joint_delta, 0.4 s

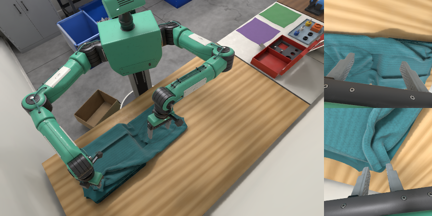R joints 100 43 -104 73 -90 80 -118, 744 -367 953, 15 -9 -98, 54 84 0, 32. L joints 104 20 -87 87 99 -83 -91, 636 -7 1085, 16 -22 -96, 34 -90 26, 90. Torso joints 578. Base. Camera 1004 -48 1900, -51 9 -86, 29 95 -7

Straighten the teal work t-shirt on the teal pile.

R493497480497503476500500 L501500501499501499500500 T499 B500500500
